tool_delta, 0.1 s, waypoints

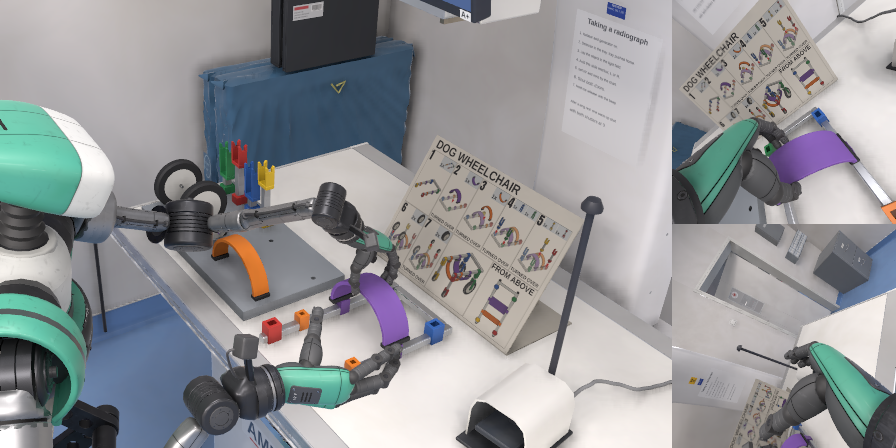R 64 722 896, 42 -11 90, 89 21 -40, 96, tips 15 -12 123, 21 106 124, 4 106 125, -13 107 122, -28 104 102. L 119 942 1327, -1 100 0, -81 -1 -59, 59, tips 14 -9 124, 24 -83 125, 6 -84 125, -10 -43 56, -22 -42 51. Base. Camera 1066, 3 52 85, 100 -5 0

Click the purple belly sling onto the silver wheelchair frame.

R500500500 L499502478500500500512t501507499i500492500m500492500r500501502l500501502 B500500500
